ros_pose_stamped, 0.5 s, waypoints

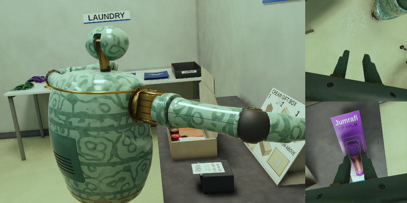R 349 -693 71, -1 0 -100, -73 -68 0, 23. L 348 353 198, 0 -1 -100, -100 0 0, 30. Base. Camera -579 -891 638, 67 69 -27, 70 -71 -8
right_pose: {position: {x: 0.3493, y: -0.6926, z: 0.0713}, orientation: {x: -0.917, y: 0.398, z: 0.005, w: 0.000}}
right_gripper: {position: 0.0233}
left_pose: {position: {x: 0.3479, y: 0.3527, z: 0.1978}, orientation: {x: 0.707, y: -0.708, z: 0.003, w: 0.003}}
left_gripper: {position: 0.0296}
base: {forward: 0.0000, left: 0.0000, turn_left: 0.000}

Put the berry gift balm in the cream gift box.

right_pose: {position: {x: 0.3223, y: -0.6484, z: 0.1266}, orientation: {x: -0.923, y: 0.386, z: 0.005, w: 0.000}}
right_gripper: {position: 0.0209}
left_pose: {position: {x: 0.3480, y: 0.3528, z: 0.1978}, orientation: {x: 0.707, y: -0.708, z: 0.003, w: 0.003}}
base: {forward: 0.0000, left: -0.0001, turn_left: 0.000}
